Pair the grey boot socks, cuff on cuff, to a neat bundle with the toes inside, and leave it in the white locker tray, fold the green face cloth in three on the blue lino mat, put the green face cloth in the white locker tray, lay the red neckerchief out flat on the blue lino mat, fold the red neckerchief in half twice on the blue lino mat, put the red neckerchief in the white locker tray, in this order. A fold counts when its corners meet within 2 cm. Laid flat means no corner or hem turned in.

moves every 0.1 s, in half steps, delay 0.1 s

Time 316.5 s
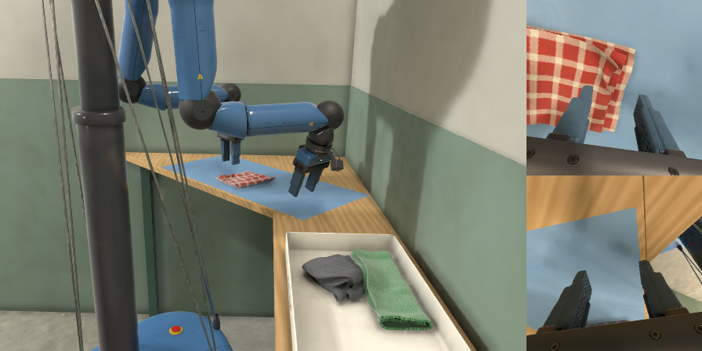C516 R529594537477594525427500432057e465533502 L475595620500600500438500578049e400530593

hold
L500500500500500500500
L498500500
L502502502500500500495
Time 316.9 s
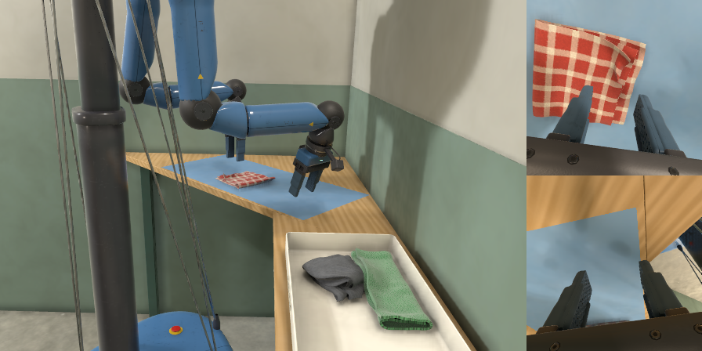C516 R529594537477594525427500432057e465533502 L478592618500600500438500578049e402531594

L518516515500502500500
L533532530500504500490
L541538536
L543538536500502500495
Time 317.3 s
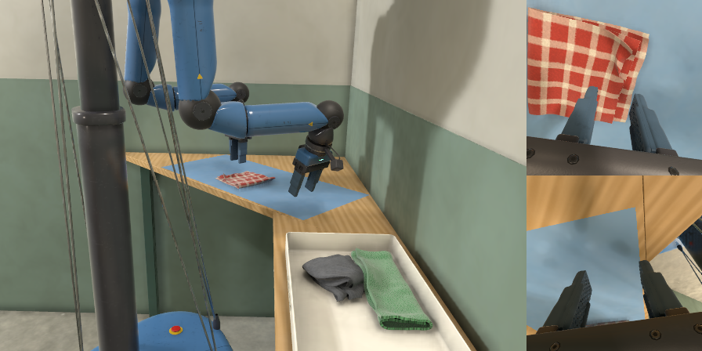C516 R529594537477594525427500432057e465533502 L482596621500600500439500579039e406532595

L540536532500504500500
L533534528
L518530517
L505526505
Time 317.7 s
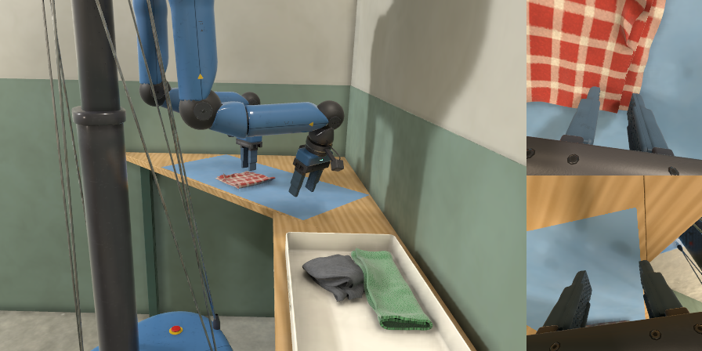C516 R529594537477594525427500432057e465533502 L490604629499600500440500580034e417533599

L500514500
L500502500502500500492
L502500498
L505500493500500500490
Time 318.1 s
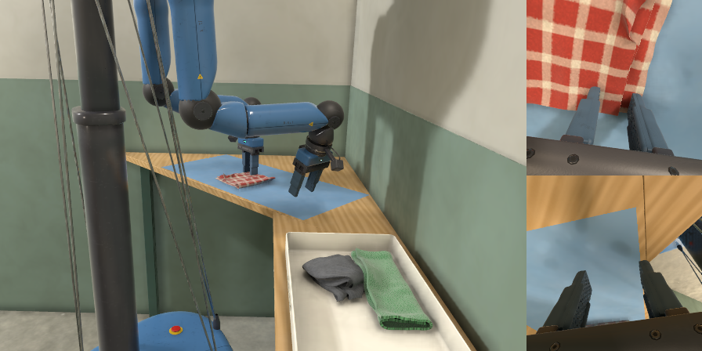C516 R529594537477594525427500432057e465533502 L491608629500600500440500580034e419533600

L507500492500500500493
L507500492500500500490
L507500492
L505498493500500498497
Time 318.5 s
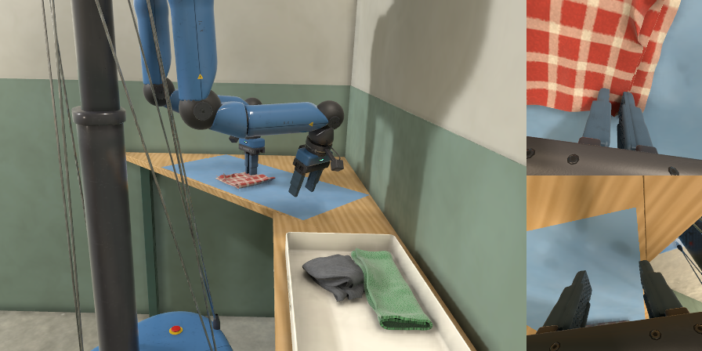C516 R529594537477594525427500432057e465533502 L492608628500600500440499580014e419533600

L503498495
hold
hold
L500500500500500500494
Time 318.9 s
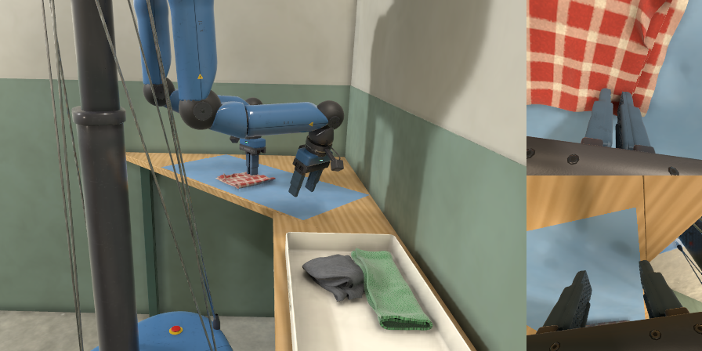C516 R529594537477594525427500432057e465533502 L493608627500600500440500580011e419533600

L500500500500500500494
hold
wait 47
L500496500
L497480503495498497500
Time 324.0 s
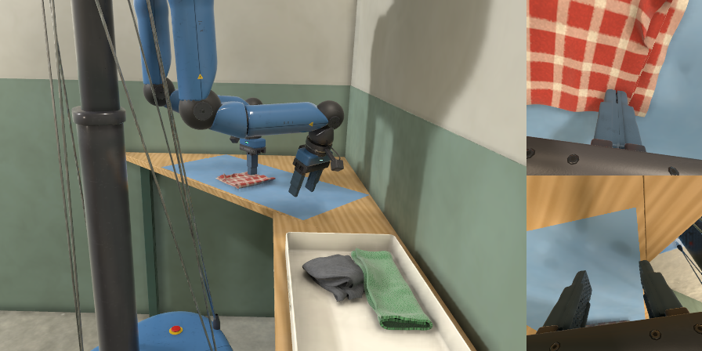C516 R529594537477594525427500432057e465533502 L493608627500600500440500580000e419533600

L493464506492496493500
L490464510490496494500
L485476514488496492500
L483494516490498492500
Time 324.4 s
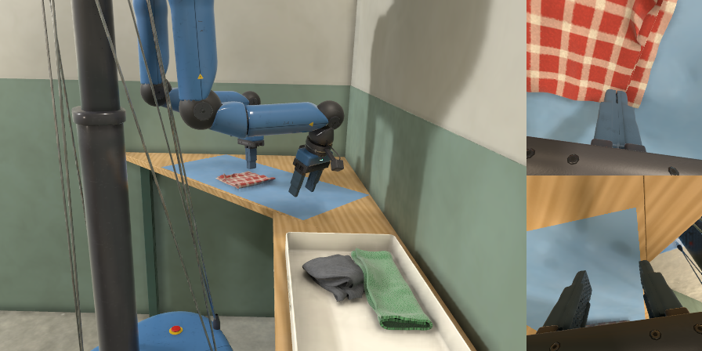C516 R529594537477594525427500432057e465533502 L492602628504600495439506579000e417533599

L483510516492500493500
L486520511
L491524506
L497516503
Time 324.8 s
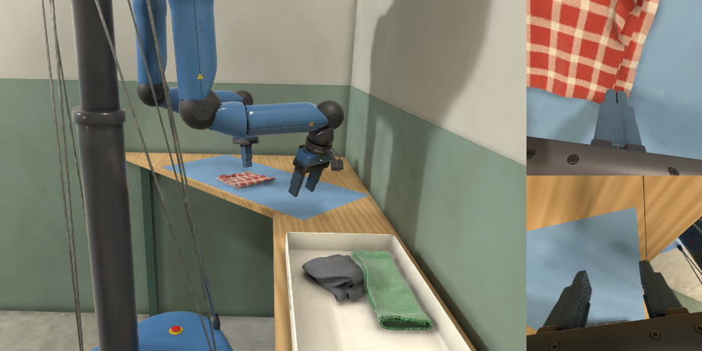C516 R529594537477594525427500432057e465533502 L488603631509599489439514578000e415533597

hold
hold
R501498541 L500486500500500500509
R503496581 L500474500500500500516
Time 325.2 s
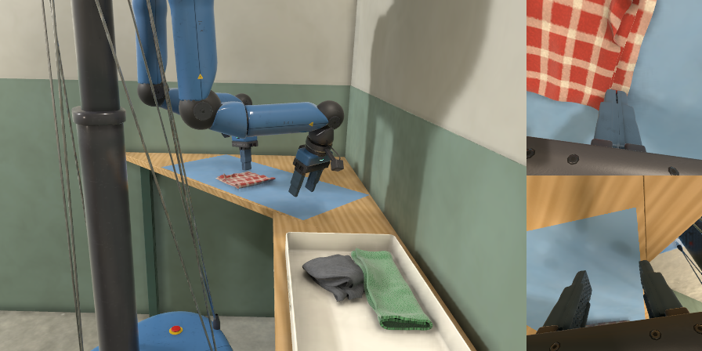C516 R529594537477594525427500432057e465533502 L488605632509599489439514578000e415533597

R505494597 L498472500
R501496596500500500491 L498474498500500500514
R494498593498502498500 L490476490502500502500
R488500593498504498478 L481480480503500503504
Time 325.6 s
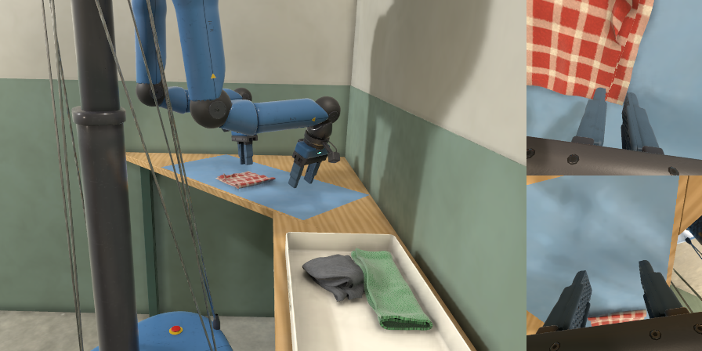C516 R529593556477594525427500432057e472532506 L488599632509599490439514578022e414533597

R479502591497504497500 L473486471505500505500
R475504590495506495476 L466488467508500507505
R473504590495506495500 L464490465508500507500
R473504590497506495488 L466490467508500507505
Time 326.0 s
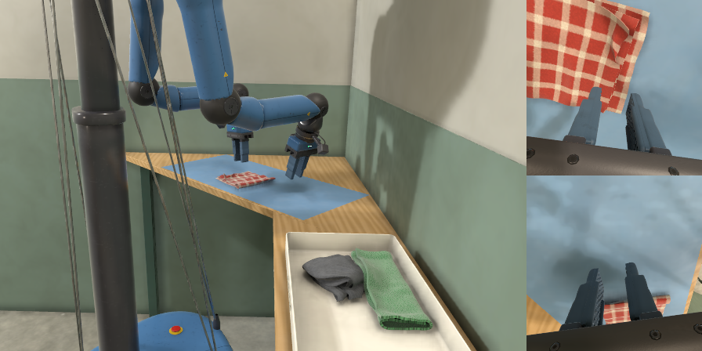C516 R525594577480595522425499434022e476531512 L482596626505600494438508578031e407532594

R473506590495506495500 L466490467508500507500
R475506583495504495500 L468492468507500505500
R484502551 L479496480503500503500
R495500515
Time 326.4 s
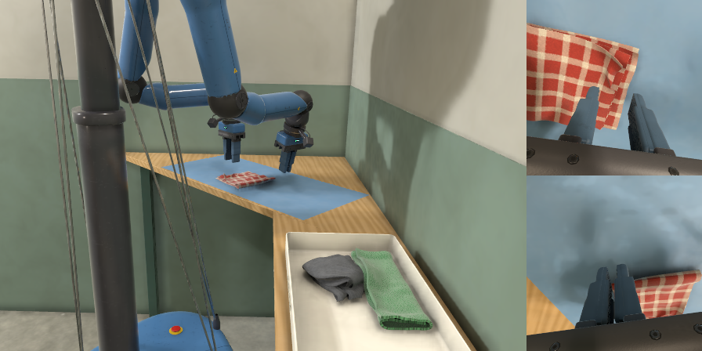C516 R519595596484597519422500437009e480529522 L475594618501600500438500578036e398530593

hold
hold
hold
hold
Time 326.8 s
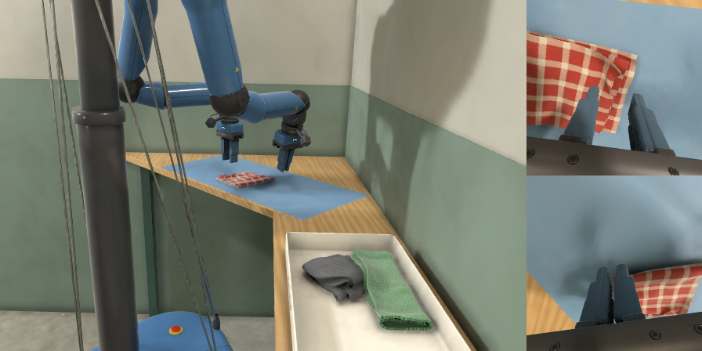C516 R519595598485597519422500437009e480529524 L474594617500600500438500578036e398530593

L513528501512500510496
L521554502525500519500
L517550502518500515500
L511536502507500505500
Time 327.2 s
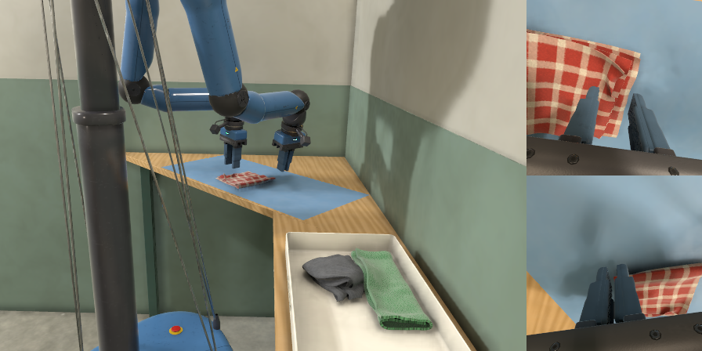C516 R518595598485597519422500437009e480529524 L476600618493599509438488578036e403531597

L504528499
L498522498500500500500
L498512500
L500504500500500500493
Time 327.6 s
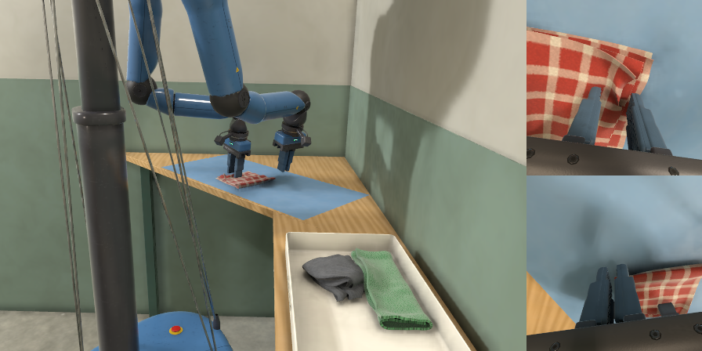C516 R519595598485597519422500437009e480529524 L477607618490599512439484577032e406532598

L502502498
L505500493500500500493
L507500492
L505500493500500500494
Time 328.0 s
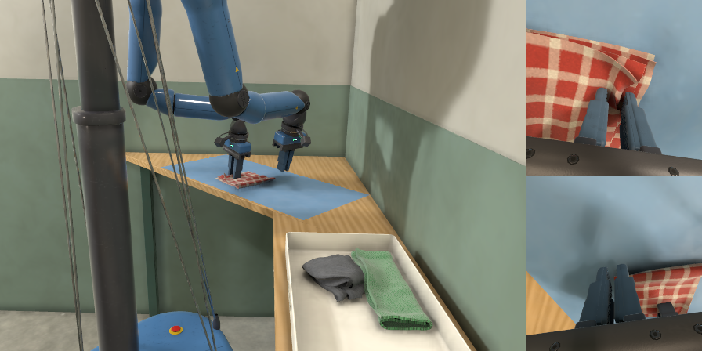C516 R519595598485597519422500437009e480529524 L478607617490599512439484577018e406532598

L505500493
L505500493500500500497
L503500495
L502500500500500500503
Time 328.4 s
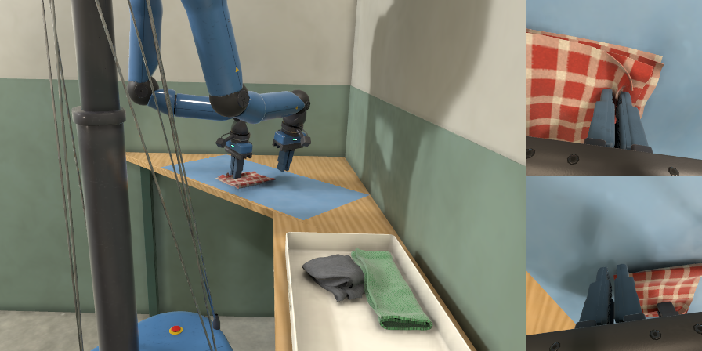C516 R519595598485597519422500437009e480529524 L479607616490599513439484577008e407532598

L500500500
L500500500500500500495
hold
hold
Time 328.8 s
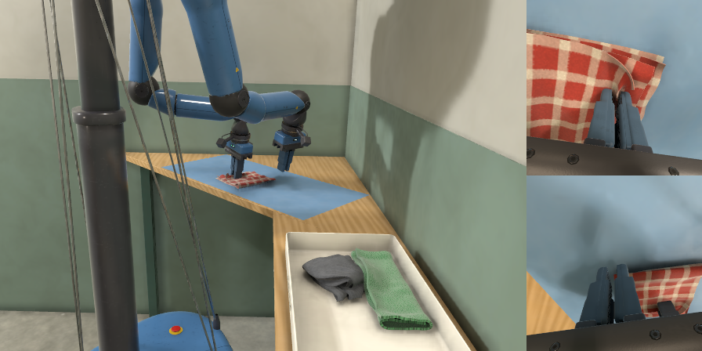C516 R519595598485597519422500437009e480529524 L479608616490599513439484577008e407532599

hold
hold
hold
L498490502493500495500
L495472505482500485490
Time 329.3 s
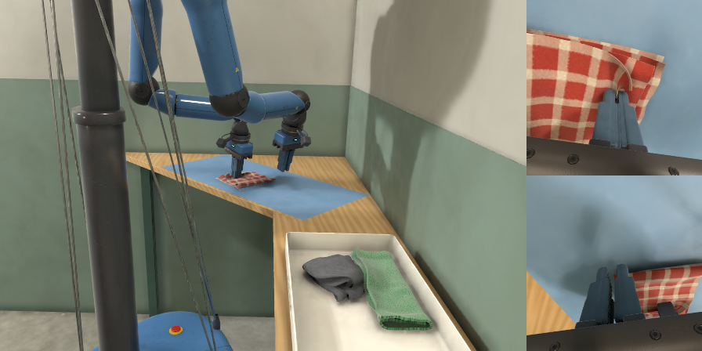C516 R519595598485597519422500437009e480529524 L479608616490599513439484577002e407532599

L488466509477498480500
L482478512480494482500
L479494515482492485500
L475502518485490489500
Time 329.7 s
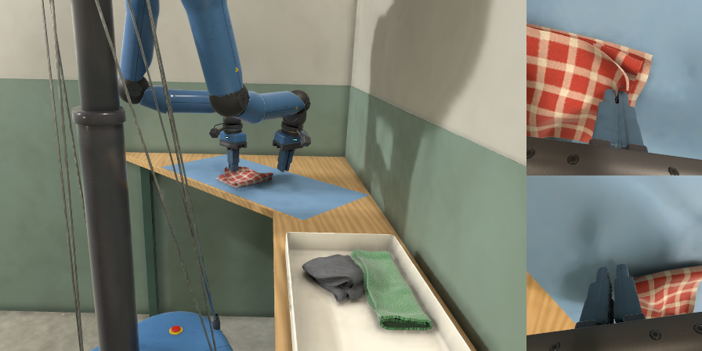C516 R519595598485597519422500437009e480529524 L476602618503600496436505576002e401531594

L483502514488492490500
L493502506
hold
hold
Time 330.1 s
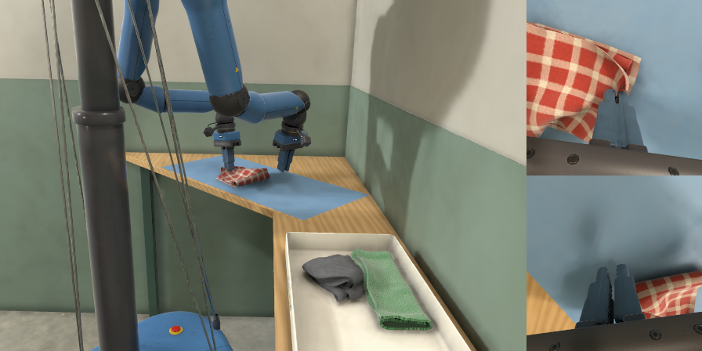C516 R519595598485597519422500437009e480529524 L473603620509599489433514573002e399530589

hold
R491498504497502497520 L502502498
R481498508495502495540 L503504497
R475498509493500495500 L505504495
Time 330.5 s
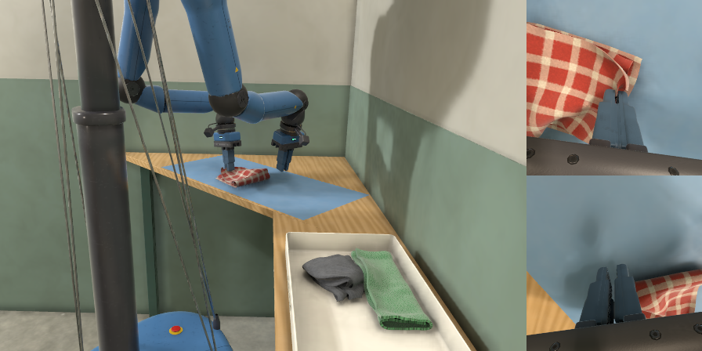C516 R517595599487598518422500438009e479529524 L473603620509599489433514573002e399530589

R477498509493500495500 L507502494
R487498507
hold
L500500500
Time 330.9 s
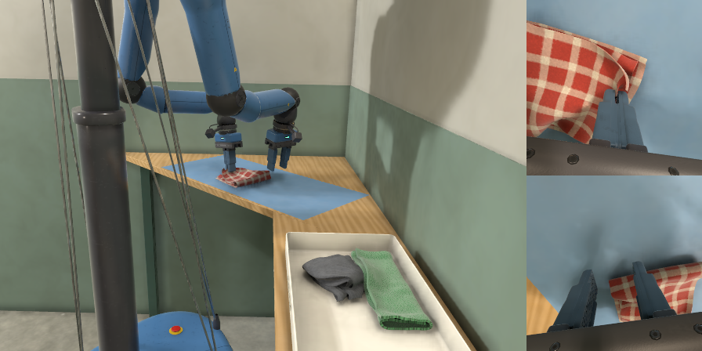C516 R514595600489598514422500438049e478529525 L474603619509599489433514573002e399530590

hold
hold
hold
R474504510498498498500
R449506519495498497497
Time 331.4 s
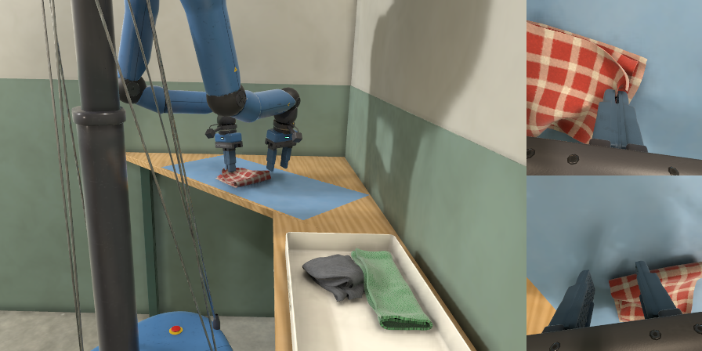C516 R513595601489598514422500438049e478529525 L474603619509599489433514573002e399530590

R443508521495500497500
R449512519
R465520516500500498500
R482526510
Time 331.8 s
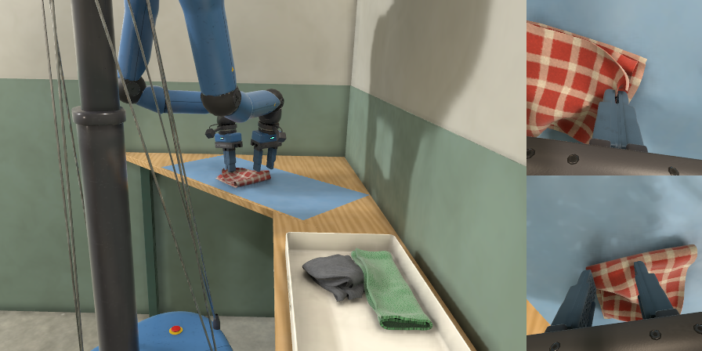C516 R502597605491599511422500437046e475529526 L474603619509599489433514573002e399530590

R493528504 L502502498
R500524500 L503506497
R503522497 L503506497
R503522495 L502504498
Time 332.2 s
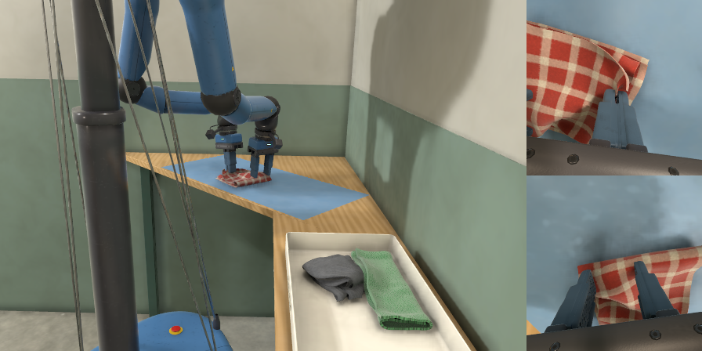C516 R500603606491599511422500437046e474528527 L475604619509599489433514573002e399530590

R503522493 L502504498
R503520495 L502504500
R502514498 L502502500
hold
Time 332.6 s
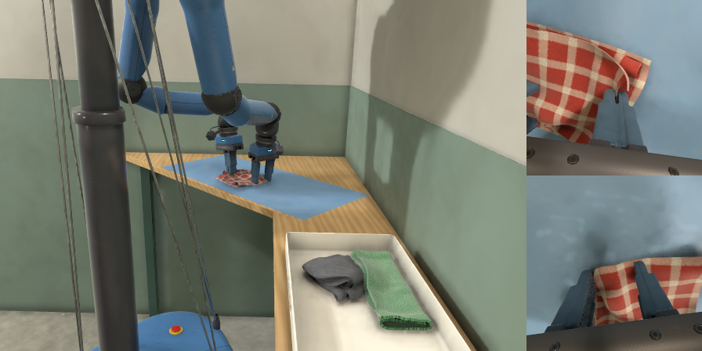C516 R501608605491599511422500437046e475528528 L475605619509599489433514573002e400530590

hold
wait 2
L497500505500500500511
L493500508500500500524
L492500510
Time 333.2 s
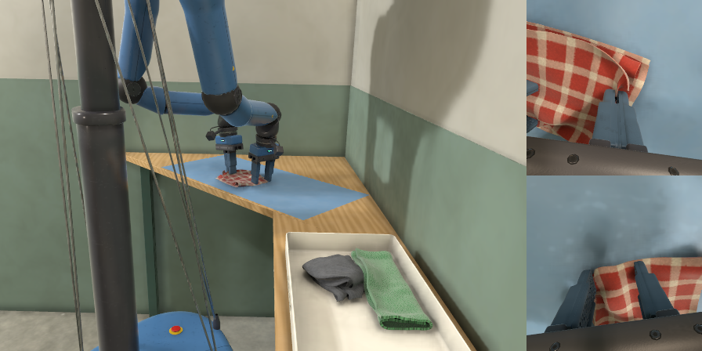C516 R501608605491599511422500437046e475528528 L475605619509599489433514573002e400530590

R500498498 L492496510502500502500
R500478498 L492476512510506508500
R503458497500500500505 L492456510518512515508
R519454484502500502500 L495454497515510511500
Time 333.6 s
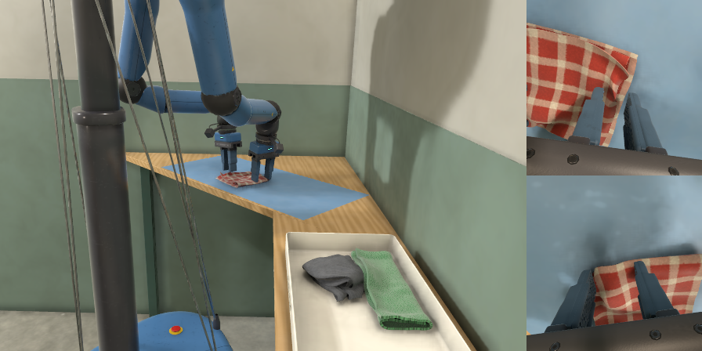C516 R501605605491599511422500437046e475528527 L473602622505600494435507576032e399530590

R538458469505500505510 L502462483510504506509
R550464458508500507500 L506470472505502503500
R552470458508500507500 L508474470
R533482472 L506484480
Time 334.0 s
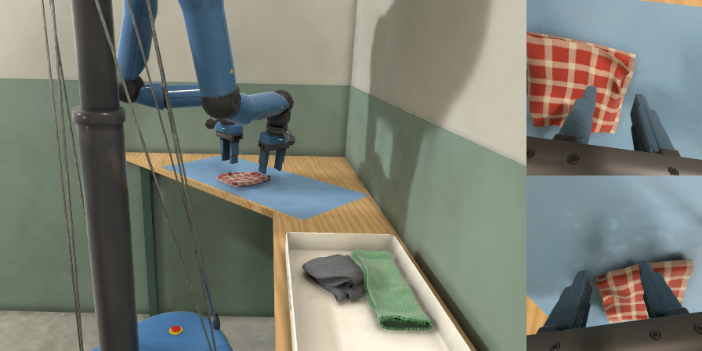C516 R510596598488598516422500437056e475530522 L473594617500600501438500578042e397530593

hold
R500500502
hold
hold
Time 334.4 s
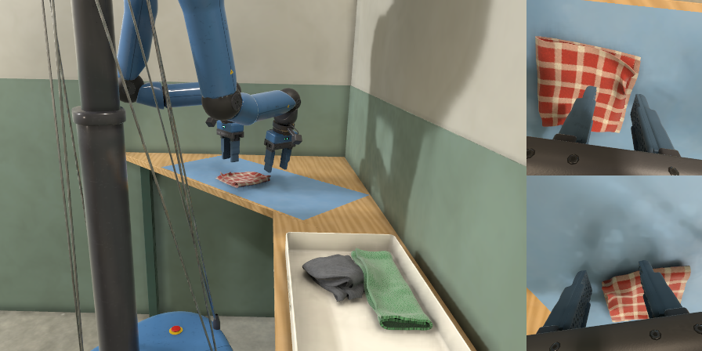C516 R512594596487598516422500437056e476530520 L474592616500600501438500578042e397530594

L500500500
L503506497500500500489
L507514494500500502500
L508520492500500502478
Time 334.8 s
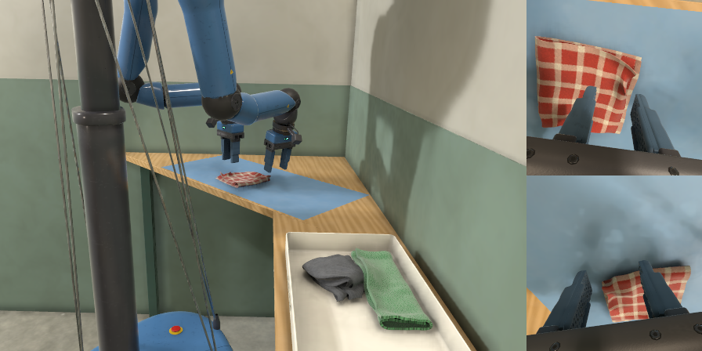C516 R512594596487598516422500437056e476530520 L474594615500600500438500578042e397530594

L508524492502500502500
L508524492502500502468
L508524492
L507526492500500500496
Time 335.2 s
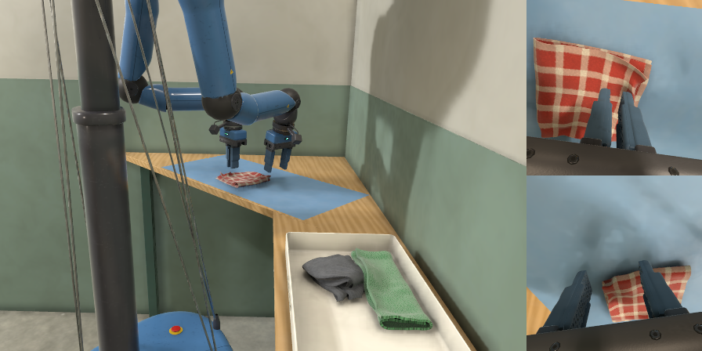C516 R512594596487598516422500437056e476530520 L476599614499600502438498578008e399530596

L507528494
L503532497
L500536498
L500528500
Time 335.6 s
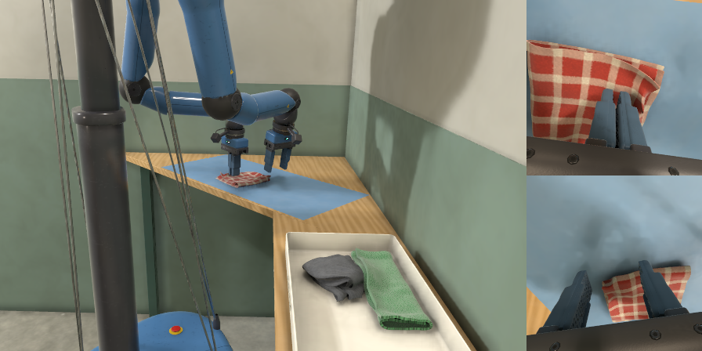C516 R512594596487598516422500437056e476530520 L477606613498600502438498578006e401531596

L500512500
L498500502502500500512
L493500508
L490500510500500500525
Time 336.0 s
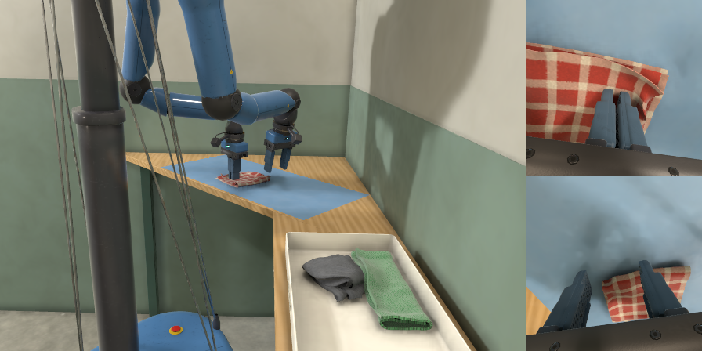C516 R512594596487598516422500437056e476530520 L477608613499600503438497578006e402531597

L490500510
L490500510500500500522
L490500512
L490500512500500500513
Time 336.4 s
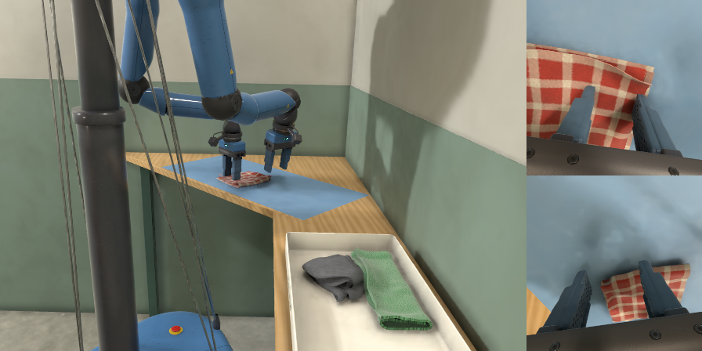C516 R512594596487598516422500437056e476530520 L475608616499600502438498578045e401531595

L490500512
L493500508
hold
L497488505500500500490
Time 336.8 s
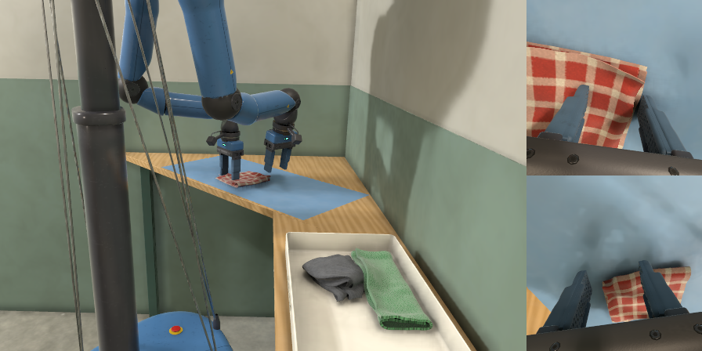C516 R512594596487598516422500437056e476530520 L473608618499600502438498578058e400530594

L496464509498500498490
L497458505498484498463
L501474496498458500500
L505490487500440502466
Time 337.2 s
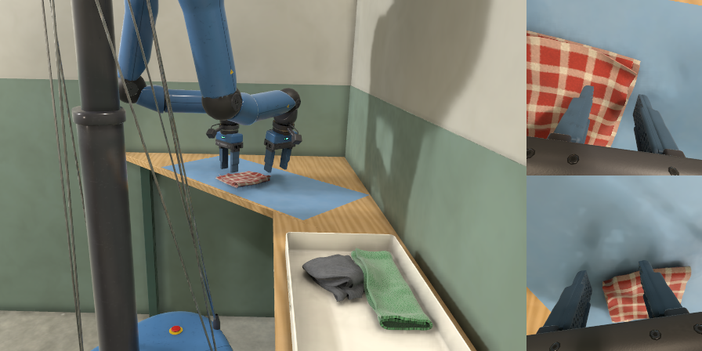C516 R512594596487598516422500437056e476530520 L473602619500600501431499572048e398530593

L509496484500434502500
L509500484500432502475
L507504484500432502500
L505508487500444502500
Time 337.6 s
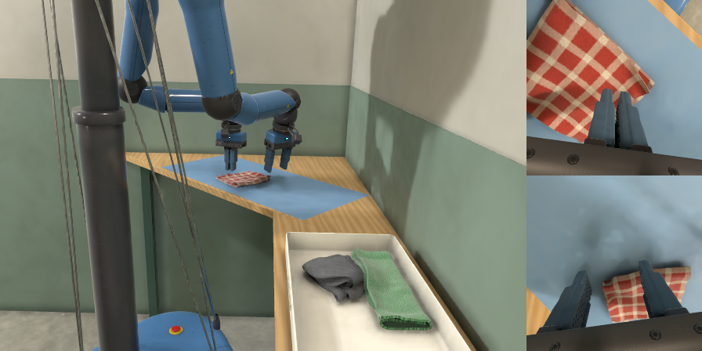C516 R512594596487598516422500437056e476530520 L475601615498600500404498529008e399530594

L504516491500466500500
L503526493500484500500
L502532498
L500526500500500500503
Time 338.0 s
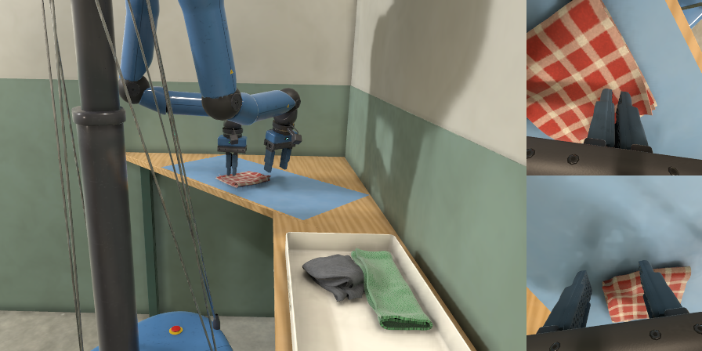C516 R512594596487598516422500437056e476530520 L475606613497600500400497506008e401531596

L500512500500500500503
L496502501500500500513
L488500501
L484500500500500500525
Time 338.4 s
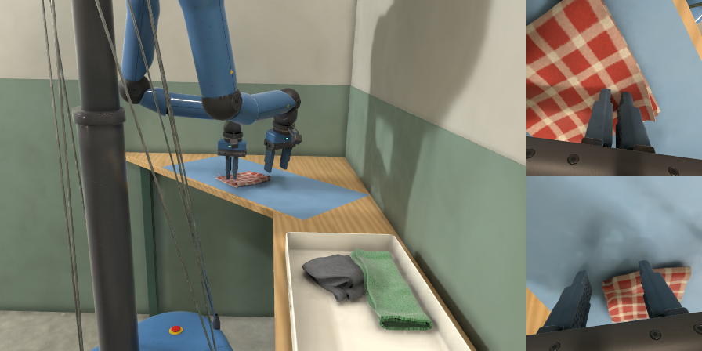C516 R512594596487598516422500437056e476530520 L475608613497600500400497506011e401531596

L482500500
L484500501500502500521
L484500501
L484500501500500500516
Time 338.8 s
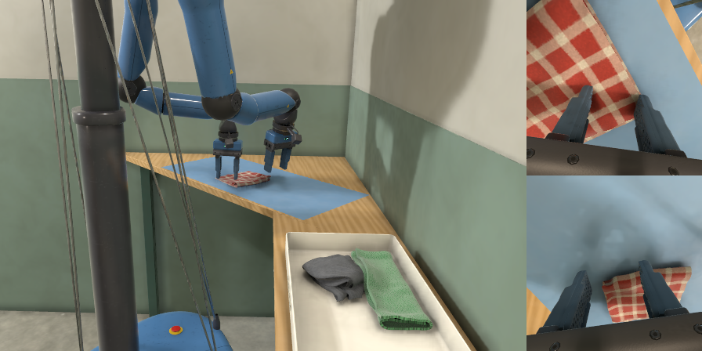C516 R512594596487598516422500437056e476530520 L471608614497600500400497507051e398530595

L482500502
L486500501
hold
L488484501502500498490
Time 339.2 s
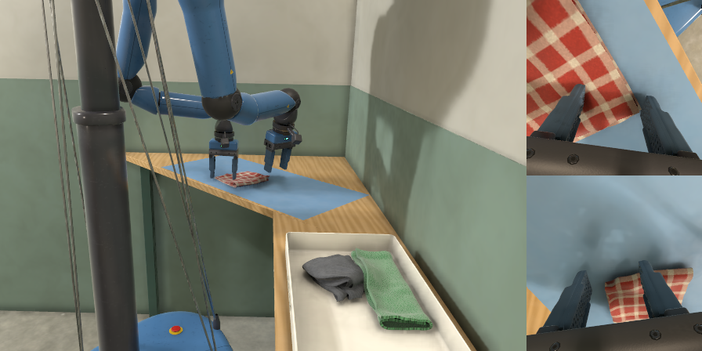C516 R512594596487598516422500437056e476530520 L468608614497600500400497507066e395529593

L470452503501500496490
L468440505499512496473
L487450507500534498500
L508466508500556500496
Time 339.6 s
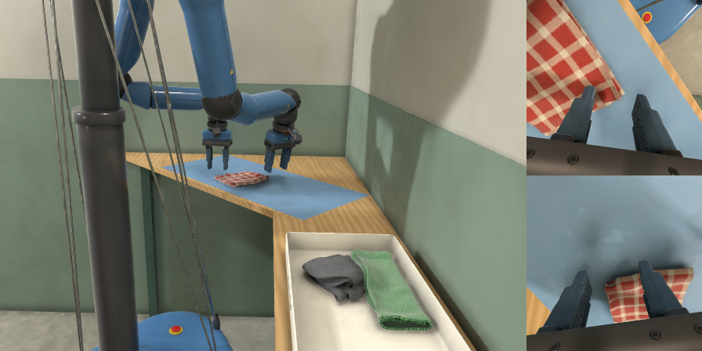C516 R513594596487598516422500437056e476530520 L463600614500600500401500511045e389527590

L525476511500572500500
L534482513500578500504
L536482513500580500500
L524486509500562502500
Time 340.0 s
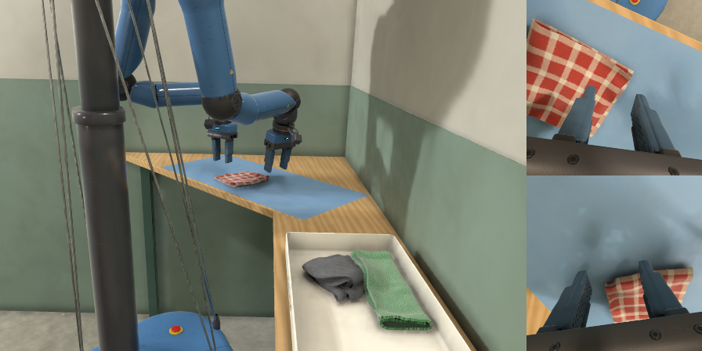C516 R513594596487598516422500437056e476530520 L468593617500600500423500564043e392528590

L511494504500530500500
hold
hold
hold
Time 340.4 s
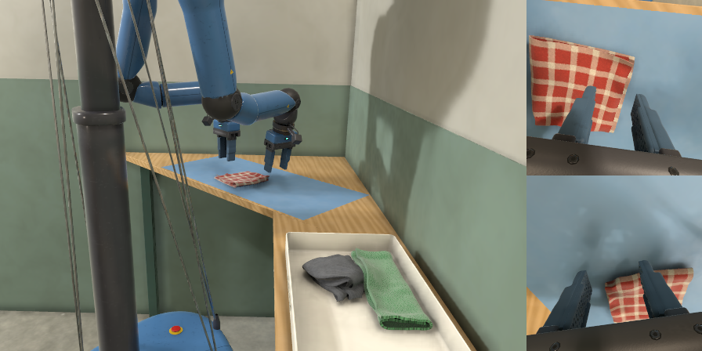C516 R512594596487598516422500437056e476530520 L471592618500600500438500579043e395529591

R497496507497500497500 L509498512500528500500
R495494515495500495497 L518496525500558500500
R494494518493500495500 L521496530500568500500
R493494516493502495500 L521496528500568500503
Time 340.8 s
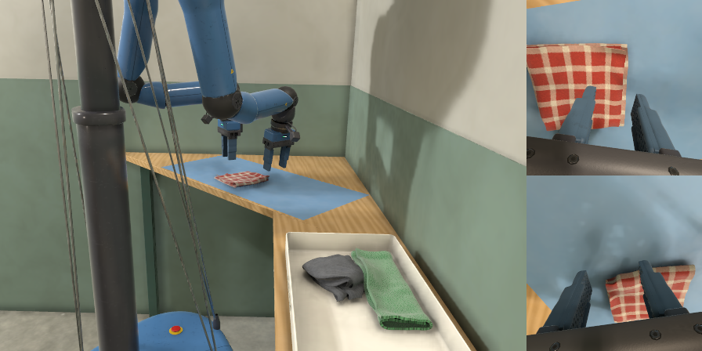C516 R512593598489598514422500437056e476530521 L473592621500600500462500593043e398530592

R492492518492502493500 L521496528500568500500
R492492518492500493500 L521496528502568500504
R493494516493500495500 L520496526502570500500
R493494516493500495497 L522496528500570500504
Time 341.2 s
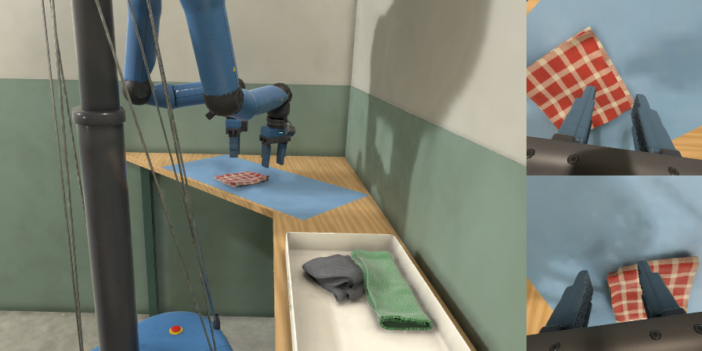C516 R510592602494600508422500438053e476529526 L478591628500600500514500599047e405531593

R493492516492502493500 L521496528500568500500
R494492518492502493500 L521496528500568500500
R494492518493500495500 L521496528502568500500
R491494516493500495500 L520496526502564500500
